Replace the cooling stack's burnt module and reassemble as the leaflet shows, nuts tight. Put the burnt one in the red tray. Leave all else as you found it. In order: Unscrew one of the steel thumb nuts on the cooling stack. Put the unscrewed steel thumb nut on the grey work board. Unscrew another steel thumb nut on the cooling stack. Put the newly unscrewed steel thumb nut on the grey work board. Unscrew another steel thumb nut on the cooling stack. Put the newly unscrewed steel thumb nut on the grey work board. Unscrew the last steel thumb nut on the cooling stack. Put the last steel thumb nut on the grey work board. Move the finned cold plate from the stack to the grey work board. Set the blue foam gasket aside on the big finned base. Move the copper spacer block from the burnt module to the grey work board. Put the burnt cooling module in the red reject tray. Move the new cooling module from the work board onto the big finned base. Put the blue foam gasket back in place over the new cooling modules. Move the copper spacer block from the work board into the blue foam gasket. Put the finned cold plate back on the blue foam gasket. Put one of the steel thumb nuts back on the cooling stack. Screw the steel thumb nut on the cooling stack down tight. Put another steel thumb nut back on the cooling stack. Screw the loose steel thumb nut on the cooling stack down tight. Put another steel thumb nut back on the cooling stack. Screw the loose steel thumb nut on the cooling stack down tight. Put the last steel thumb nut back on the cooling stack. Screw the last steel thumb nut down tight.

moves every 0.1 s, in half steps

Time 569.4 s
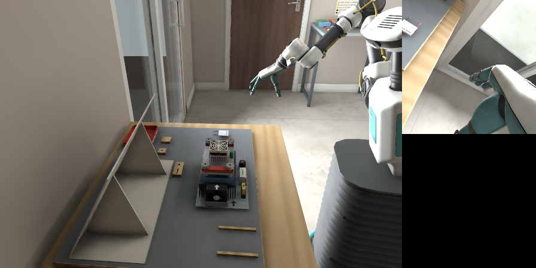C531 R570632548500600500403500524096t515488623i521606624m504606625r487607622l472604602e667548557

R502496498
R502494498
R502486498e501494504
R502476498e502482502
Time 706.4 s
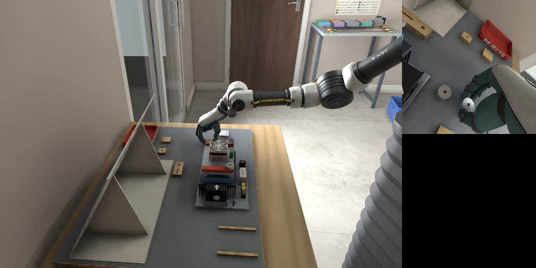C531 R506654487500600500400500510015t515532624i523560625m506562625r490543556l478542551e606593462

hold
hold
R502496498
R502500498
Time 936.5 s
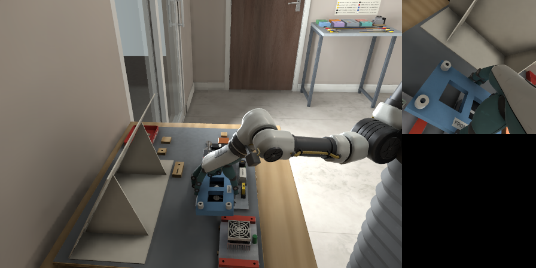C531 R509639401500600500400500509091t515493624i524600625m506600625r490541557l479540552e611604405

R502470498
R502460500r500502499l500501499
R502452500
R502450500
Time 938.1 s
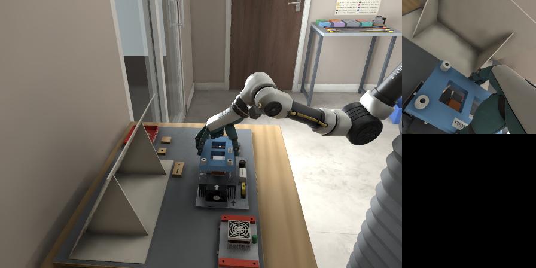C531 R512625429495600495401496510091t515493624i524600625m507600625r490543556l478542551e613606432

R505500536498500502500
R505504525
R504502511
hold
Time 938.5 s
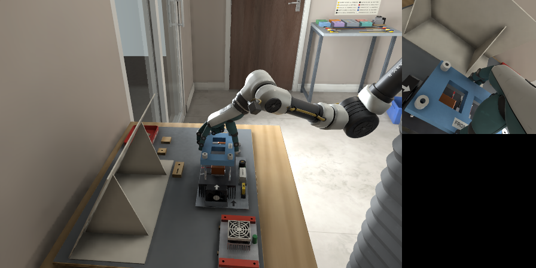C531 R512626435494600494401495510091t515493624i524600625m507600625r490543556l478542551e615605439

hold
R502498498502500502500t501523502m499489500
R502502498504500501500
R502504498504500499500
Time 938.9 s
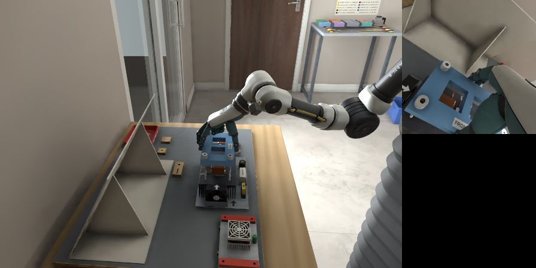C531 R512626435494600495401494510091t515493624i524600625m506600625r490543556l478542551e615606439

R502504498504500499500
R502502500504500499500
hold
hold
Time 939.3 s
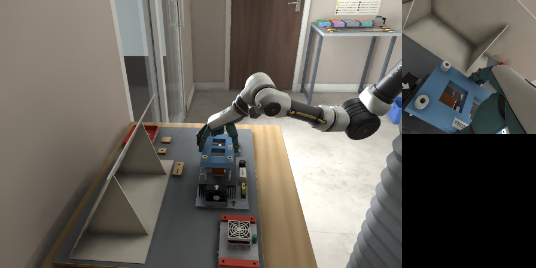C531 R512627435495600497401495510091t515493624i524600625m506600625r490543556l478542551e615606437

hold
R502498498
R502502498
R504506497
R504508497
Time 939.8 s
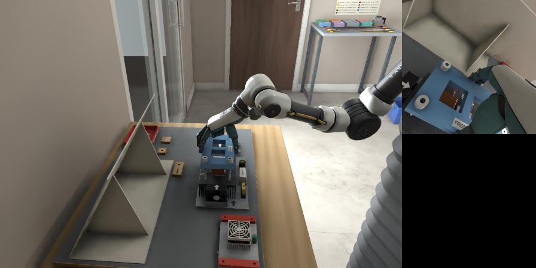C531 R512628435495600498401495510091t515493624i524600625m506600625r490543556l478542551e615606437

R502508498
R502508498
R502508498
R502508498
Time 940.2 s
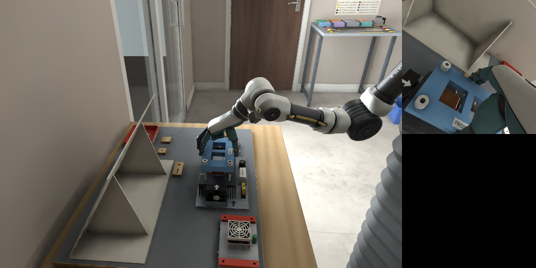C531 R512631435495600497401495510091t515493624i524600625m506600625r490543556l478542551e616606437

R502508498
R502508500
R502508500
R502508500
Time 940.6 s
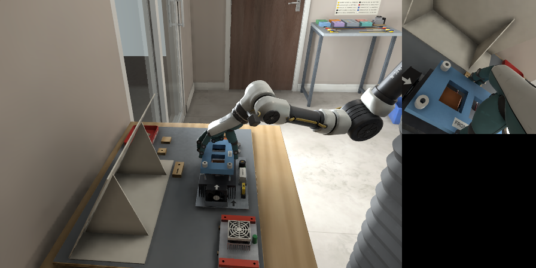C531 R512633435495600497401495510091t515493624i524600625m506600625r490543556l478542551e616607437

R504508497
R504506497
R502506498
R502508498
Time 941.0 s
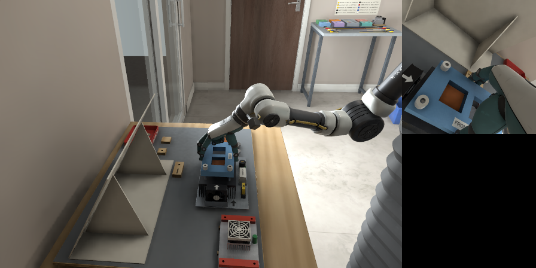C531 R512635435495600497401495510091t515493624i524600625m506600625r490543556l478542551e617607436

R502508498
R502508500
R502508500
R502508500
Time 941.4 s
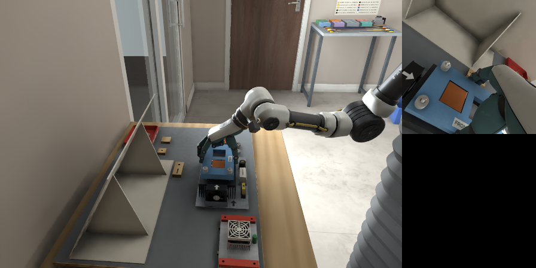C531 R512638435495600497401495510091t515493624i524600625m506600625r490543556l478542551e618607436

R502506498
R502506498
R502506498
R502508498
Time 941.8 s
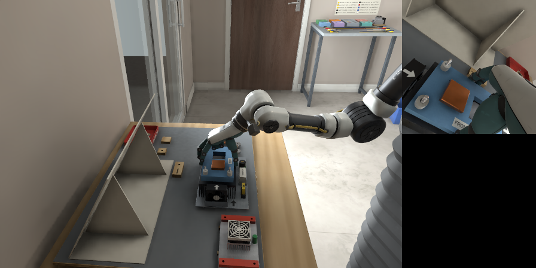C531 R512640435494600497401495510091t515493624i524600625m506600625r490543556l478542551e618607436

R502506498
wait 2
Rt501517503i499491502m500492501
Rt500506501i500497501m500497500
Rt500499500i500501500m500501500
Rt500497500i500503500m500503500
Rt500495499i500504499m500505500
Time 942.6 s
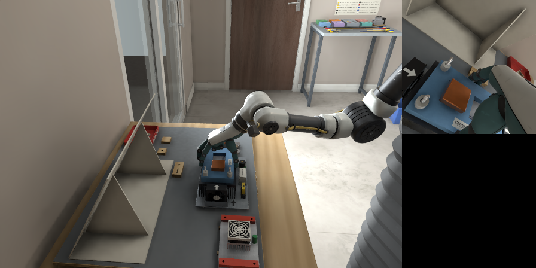C531 R512641435495600497401495510096t515491624i524603625m506601625r490543556l478542551e618607436

Rt500495499i500504499m500506500r500498504l500498504
Rm500504500r500499504l500499503
Rt500499500i500501500m500501500r500498507l501498506
Rt500501501l501500503
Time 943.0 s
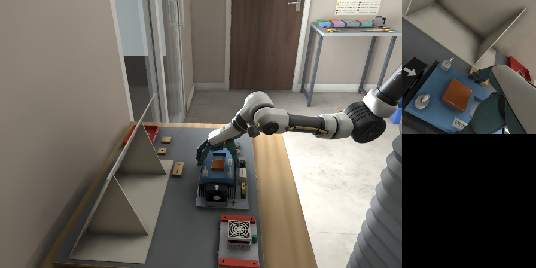C531 R512641435495600497401495510096t515486622i524607624m506607625r490541560l478540554e618608436

Rr500500504l500500503
R502494500r500500502l500500502
R502484500r500500502
R500470500502500498500
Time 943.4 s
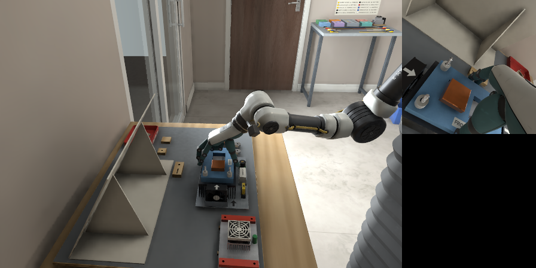C531 R513640435495600497401495510096t515487622i524606624m506606625r490541565l478540558e618607436

R500452498503500495500l501500501
R500440498503500493500r500500501
R502444498503500493500
R500452498503500495500l500499501
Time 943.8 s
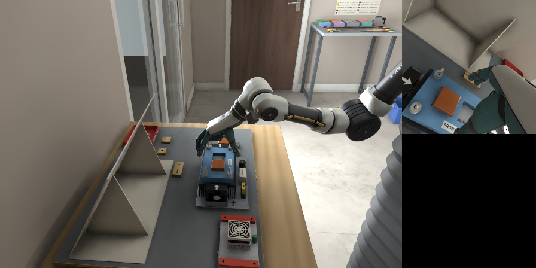C531 R512630435498600499401498510096t515487622i524606624m506606625r490541566l479540559e614606436

R502472498
hold
hold
hold
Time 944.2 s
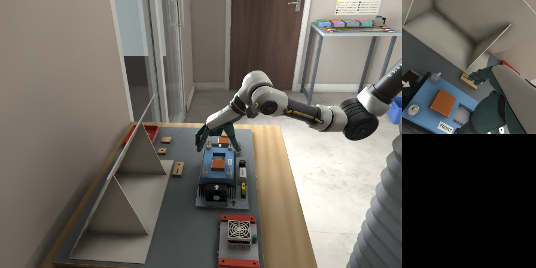C531 R512627435499600500400499510096t515487622i524606624m506606625r490541566l479539560e612605435

R507496523t500516502i500485501m500488500
R510496549
R513494577i500487500m500489499
R515492595i500489500m500488500
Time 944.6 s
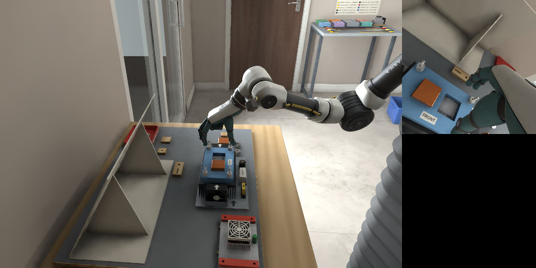C531 R514627444500600500400500510076t515502626i524591625m506595625r490541566l479539560e614603446

R517492607i500494500m500488500
R517494607500500498500t500501498i500494500m500495500
R519506602t500503499i500499500
R518520598500500500500t500507500i499494500m500496499r500500499l500500499
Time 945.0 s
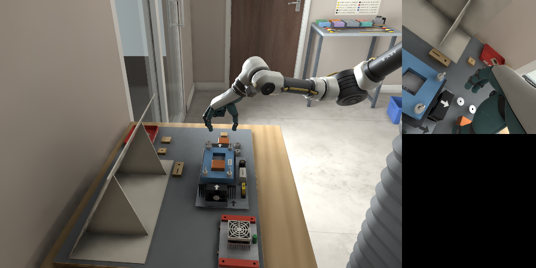C531 R517627469501600500400501510064t515506624i524584625m506586625r490541566l479539560e620594469

R517542582t500503500i500499500m500497500r500499500l501500500
R515556566t500506500i500496500m500497500
R513556544t501520498i500492499m500491499r500500498l500501498
R507542527t500501500i500501500m500500501r500501500l500501500
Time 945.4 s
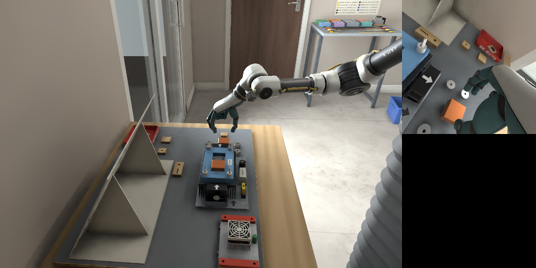C531 R520638482500600500400500510043t515519624i524577625m506579624r490540565l479539558e624590477

R504524511i500504500
Rm500505501r500500501l500500501
hold
hold
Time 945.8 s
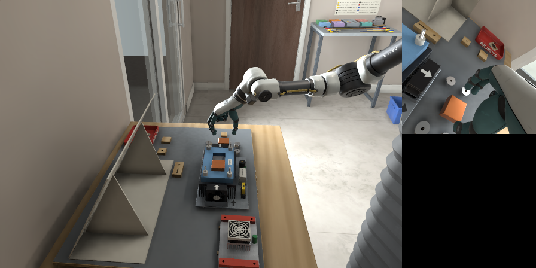C531 R520641483500600500400500510057t515511625i524583625m506583626r490540566l479540559e625590476

R501522496
R501544496
R502548498
R500532498
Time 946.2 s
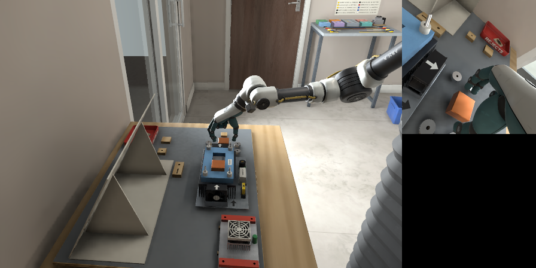C531 R520649483500600500400500510057t515511625i524583625m506583626r490540566l478540559e624593472

R500518498
hold
hold
hold
Rt500513500i500488500m500488500
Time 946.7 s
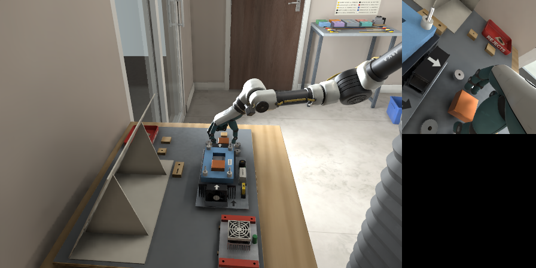C531 R520651483500600500400500510057t515511625i524583625m506583626r490540566l478540559e624594471

hold
Rt500513500i500488500m500488500
Rt500504499i500499500m500498499
Rt501517496i499493499m500492497r500500498l500500499
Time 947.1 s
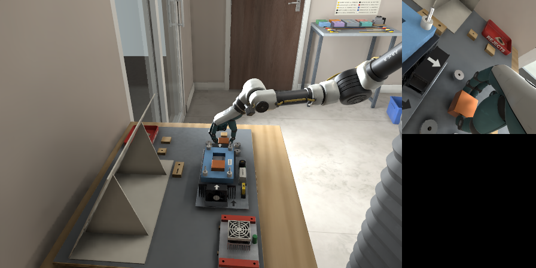C531 R520651483500600500400500510037t515521625i524573626m506573626r490540566l478540559e624594471

Rt503531489i498486496m499486494r500500497l501500497
Rt504537486i498482495m499482493
Ri498482495r500500497
Rt504537485i498479494m500480492r500500497l500500498
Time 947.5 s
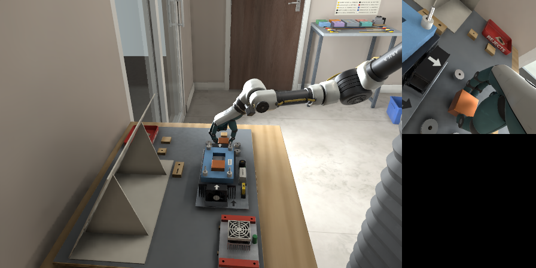C531 R520651483500600500400500510034t515524624i523572625m506572625r490540562l479540556e624594471

Rl500500498
Rr500500497l500500498
Rm499480493l500501498
Rr500501497l500501498
hold
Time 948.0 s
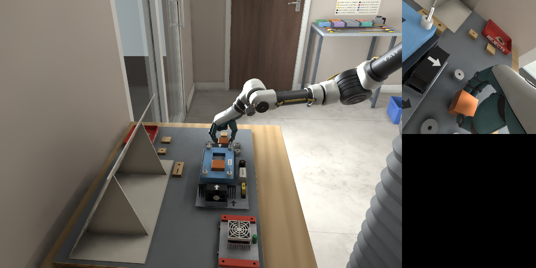C531 R520651483500600500400500510034t515524624i524572625m506572625r490540559l479540553e624594471

Rl500501498
Rr499501498
hold
R500494498
Rr500502499
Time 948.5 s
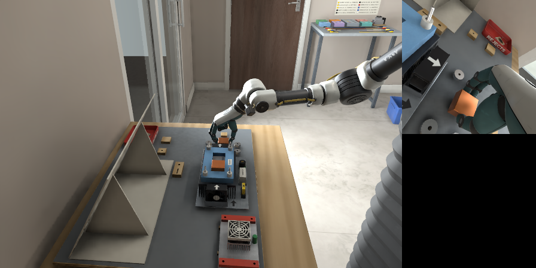C531 R520651483500600500400500510034t515524624i524572625m506572625r490542556l478541551e624594471

hold
R502494498
hold
R502492498
R502482498
R502468498
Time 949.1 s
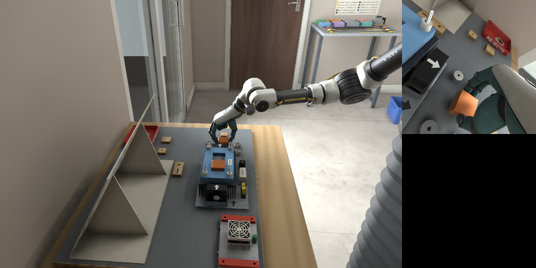C531 R520649483500600500400500510034t515524624i524572625m506572625r490543556l478541551e624594471

R502450498
R501432496
R500412492
R501404485
